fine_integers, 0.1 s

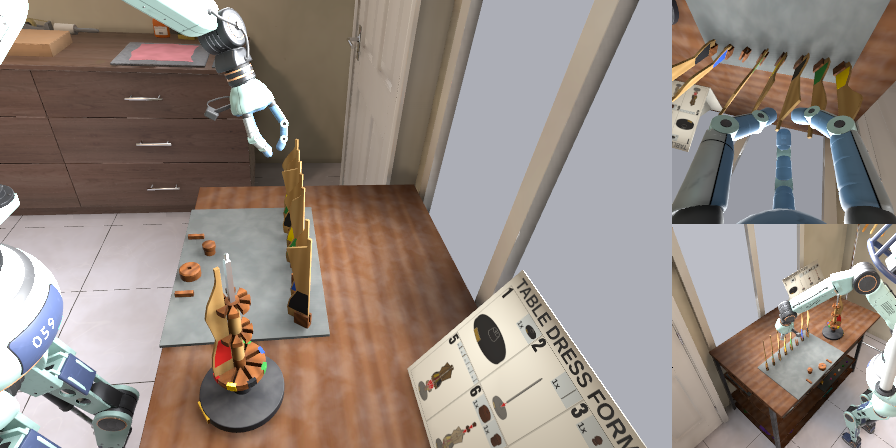R 473 349 273, 38 -17 -91, 35 94 -3, 21, tips 0 -18 147, 16 9 146, -16 9 147. Base. Camera 554 -508 717, 8 79 -61, 100 -4 7
47263,34888,27321,4725,26849,-1453,2065,0,-1831,14656,1556,924,14632,-1620,906,14666,0,0,0

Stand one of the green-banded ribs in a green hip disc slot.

47785,38960,23994,5777,26389,-1529,2024,0,-1894,14617,1574,958,14651,-1551,906,14662,-4,-2,0
